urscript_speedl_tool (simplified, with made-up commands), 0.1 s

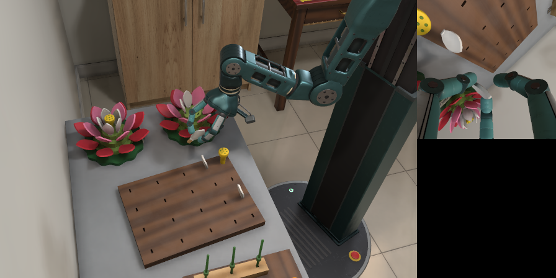R 6 884 828, -52 76 -38, -60 -65 -47, 30, tips 0 -25 152, 18 10 151, -22 13 152. Base. Camera 1057, 2 74 68, 100 -3 0

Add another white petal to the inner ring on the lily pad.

speedl(in_tool([-0.140, -0.088, -0.052, 0.45, 0.42, -1.01]), a=5)
rq_move(204)
set_thumb([0.000, 0.000, 0.000])
set_index([0.014, 0.004, 0.009])
set_middle([0.000, 0.000, 0.000])
set_base([0.000, 0.000, 0.00])
